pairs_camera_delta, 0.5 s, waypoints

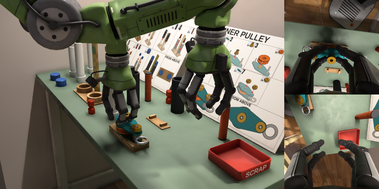R 140 30 689, 0 92 39, 92 -15 35, 36, tips 19 -26 147, 18 26 147, -18 26 146, -18 -26 147. L -59 60 839, 2 91 41, -60 -32 73, 19, tips 18 17 147, 18 -17 146, -18 -19 147, -18 19 147. Base. Camera 455, 0 -92 -39

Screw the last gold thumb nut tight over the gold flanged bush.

R: position x=+0 y=+0 z=+0 rotation rx=-0.1 ry=+0.0 rz=+0.0 thumb thumb_x=+0 thumb_y=+0 thumb_z=+0 index index_x=+0 index_y=+0 index_z=+0 middle middle_x=+0 middle_y=+0 middle_z=+0 ring ring_x=+0 ring_y=+0 ring_z=+0 | L: position x=+0 y=+6 z=+2 grip=+1 thumb thumb_x=+0 thumb_y=+0 thumb_z=+0 index index_x=+0 index_y=+0 index_z=+0 middle middle_x=+0 middle_y=+15 middle_z=-5 ring ring_x=+0 ring_y=-15 ring_z=-6 | base forward=+0 left=+0 turn_left=+0.0
